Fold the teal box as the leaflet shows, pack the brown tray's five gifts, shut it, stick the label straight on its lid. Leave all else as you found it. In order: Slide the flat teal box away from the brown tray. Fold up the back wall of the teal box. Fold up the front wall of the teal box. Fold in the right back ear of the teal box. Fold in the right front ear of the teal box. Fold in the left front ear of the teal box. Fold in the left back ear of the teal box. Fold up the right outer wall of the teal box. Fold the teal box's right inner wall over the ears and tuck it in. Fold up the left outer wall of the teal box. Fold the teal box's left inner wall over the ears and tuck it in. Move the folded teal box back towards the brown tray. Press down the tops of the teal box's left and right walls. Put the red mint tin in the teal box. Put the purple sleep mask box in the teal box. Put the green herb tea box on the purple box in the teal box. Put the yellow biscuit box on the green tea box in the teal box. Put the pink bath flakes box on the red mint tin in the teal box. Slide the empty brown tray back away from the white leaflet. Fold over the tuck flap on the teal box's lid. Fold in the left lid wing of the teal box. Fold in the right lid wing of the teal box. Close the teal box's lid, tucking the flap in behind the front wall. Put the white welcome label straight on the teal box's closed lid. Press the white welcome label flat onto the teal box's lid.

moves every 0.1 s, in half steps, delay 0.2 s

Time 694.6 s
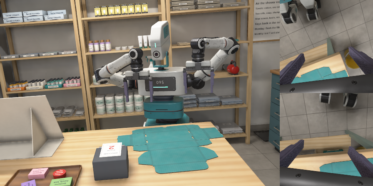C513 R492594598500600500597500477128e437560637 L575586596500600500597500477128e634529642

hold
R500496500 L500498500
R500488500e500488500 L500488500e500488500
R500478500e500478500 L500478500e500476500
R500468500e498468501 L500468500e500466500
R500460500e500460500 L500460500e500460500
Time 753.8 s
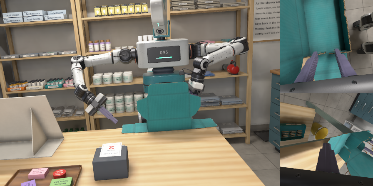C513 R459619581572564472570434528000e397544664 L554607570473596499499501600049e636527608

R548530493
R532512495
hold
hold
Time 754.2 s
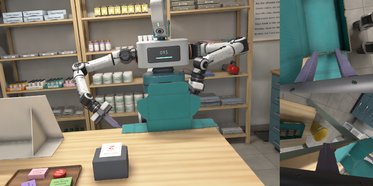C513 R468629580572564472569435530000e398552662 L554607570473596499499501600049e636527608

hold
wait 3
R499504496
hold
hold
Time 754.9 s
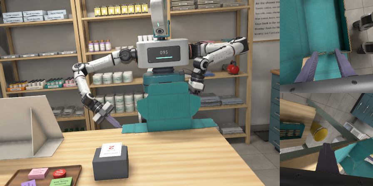C513 R468629580572564472570435530000e398552662 L554607570473596499499501600049e636527608

hold
R507468496504500499514
R515436494510500500528
R523428493516500500500
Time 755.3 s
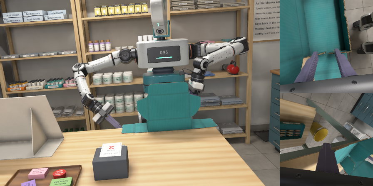C513 R468629580572564473570435530000e398553662 L554607570473596499499501600049e636527608

R529432493523500501540
R537438493527500502540e507510468
R546446495529500501522e511518458
R553454498525500500500
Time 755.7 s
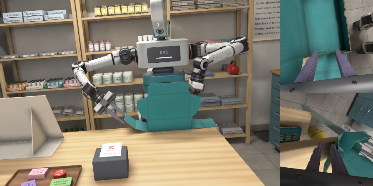C513 R474611579571569483571432518041e398550658 L554607570473596499499501600049e635527608

R555462499521500501500
R557472499518500500500
R555484500514500499500
R553494498510500498500
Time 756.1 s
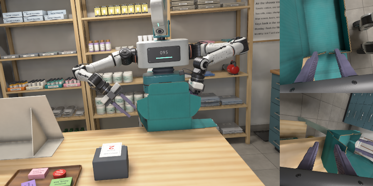C513 R486602579570571495571430506045e402555648 L554607570473596499499501600049e635527608

R551500498508500498504
R549508499508500498500
R545516500504500501500
R536520498502500510500
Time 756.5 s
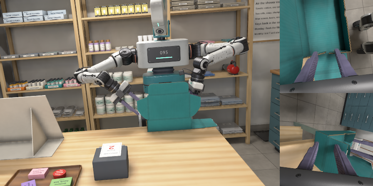C513 R496602579571571500571429502045e405559642 L554607570473596499499501600049e635527608

R528522498502500518500
R518518498500500527500
R510516500499498533497
R506514499500498537500
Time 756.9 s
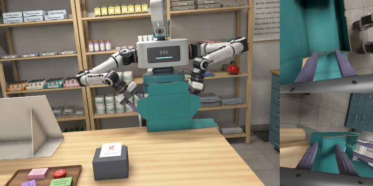C513 R503605580563577501577437501049e410562635 L554607570473596499499501600049e635527608

R503512497500500537500
R501512498498500537506
R500512498500500537500
R500510498500500537500
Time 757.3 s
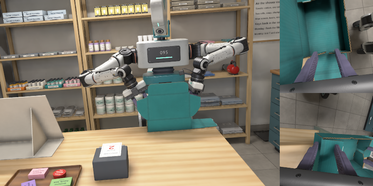C513 R504607580540592500592460501045e417561624 L554607570473596499499501600049e635527608

R501510498500500537500
R501508498500500537500
R501506498500500535500
R501504498501500520500
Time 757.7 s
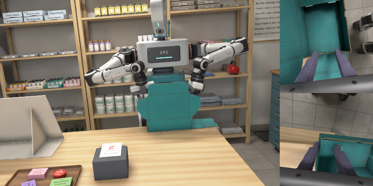C513 R504609580509600500600491501045e431558610 L554607570473596499499501600049e635527608

hold
R500504498500500500500
hold
R500506498500500502495
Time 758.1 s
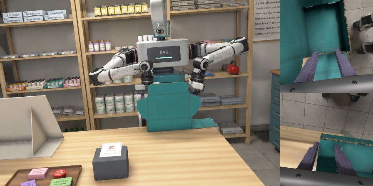C513 R504609580500600500600500501045e436557607 L554607570473596499499501600049e635527608

R498516499
R497528497500500500494e495504505
R497534497500500502500
R498538499
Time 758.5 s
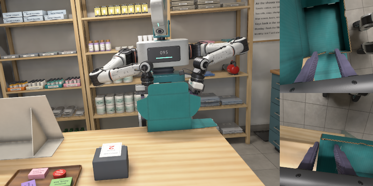C513 R504612580500600499600500501039e435557607 L554607570473596499499501600049e635527608

R500538498501498504500
R497534497501500506493
R491520498
R489510498500500500491
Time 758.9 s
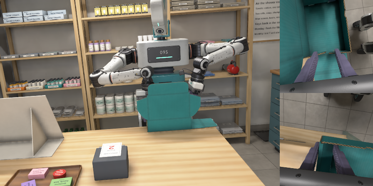C513 R503618580497600500600503501033e436559608 L554607570473596499499501600049e635527608

R483504498
R477502497
hold
R487502499501500504490
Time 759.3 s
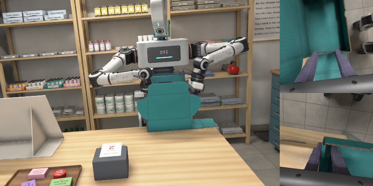C513 R501619579499600500600501501026e433560609 L554607569473596499499501600049e635527608

R489502498501500504490
R494504499501500506490
R494504499499500506491
R500504498501498504493
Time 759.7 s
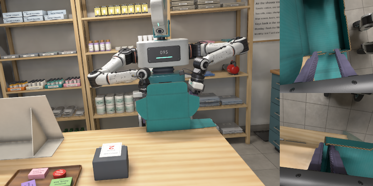C513 R500619579499600500600501501015e432560610 L554607569473596499499501600049e635527608

R501504498501498504495
hold
R502504500501500504500
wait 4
R506504499
R508504498
hold
R508506498
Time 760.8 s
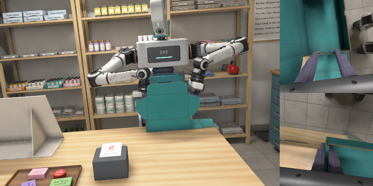C513 R499619580498600500600502501009e432559610 L554607569473596499499501600049e635527608

R508512498
R508518498
R508526498
R508532498
R508526498
R508520498
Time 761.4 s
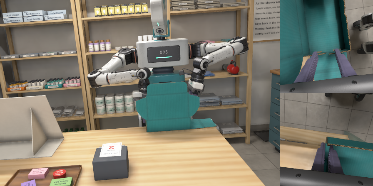C513 R499619580498600499600502500010e432560610 L554607569473596498499501600049e635527608

R508518498
hold
hold
L506498501
L511478504500502500491
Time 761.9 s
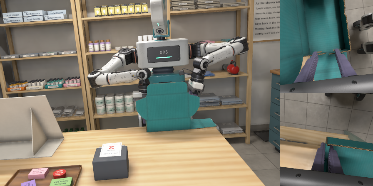C513 R499619579498600499600502501009e432560610 L554607569473596498499501600049e635527608

L520472508492512508500
L532476513484520512479
L539486518481524515500
L539492520479526517474
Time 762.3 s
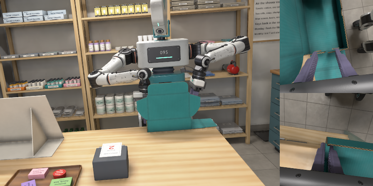C513 R500619579498600499600502501009e433560610 L558603571470595496505505600050e643527614

L540494522481528517500
L540494522481528517492
L539498520479526515500
L537500516478526513497
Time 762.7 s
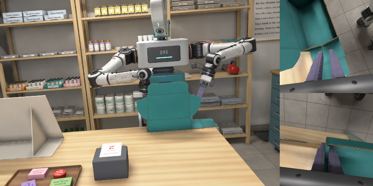C513 R500619579498600499600502501009e433560610 L567600576457589489523523595010e658531629

L534502515478528509500
L533506511477528507495
L530510507477528505500
L530514505476528502500
